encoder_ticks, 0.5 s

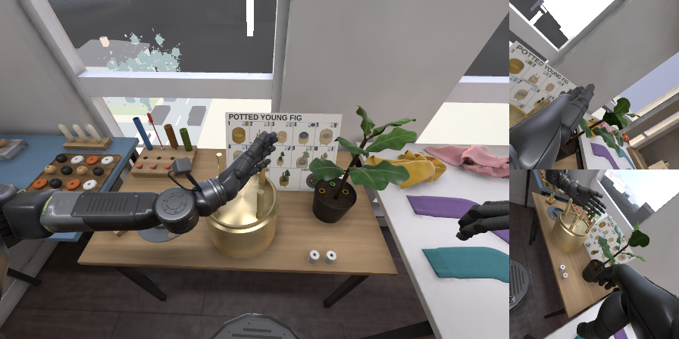R joints 72 125 -60 137 123 -58 -29, 223 -369 362, 0 -2 -100, 77 64 -1, 78, tips 15 3 124, 21 95 126, 4 97 125, -13 95 122, -28 90 109. L joints 68 48 -92 130 146 30 10, 384 -42 367, -1 -100 0, -100 1 0, 30, tips 55 -104 74, 26 -144 97, 5 -153 102, -17 -145 98, -40 -121 87. Torso joints 320. Base. Head 3 46. Camera 80 3 691, 68 4 -73, 5 -100 0
2864,3466,1362,3602,3453,1385,1714,78,15,3,124,21,95,126,4,97,125,-13,95,122,-28,90,109,2817,2590,998,3523,3708,2389,2164,30,55,-104,74,26,-144,97,5,-153,102,-17,-145,98,-40,-121,87,320,0,0,2048,2082,2572

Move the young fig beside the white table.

2705,3289,1267,3638,3115,1599,1933,43,15,18,124,21,77,126,4,76,125,-13,77,122,-28,77,109,2817,2590,998,3523,3708,2389,2164,30,55,-104,74,26,-144,97,5,-153,102,-17,-145,98,-40,-123,84,320,0,0,2048,2081,2572
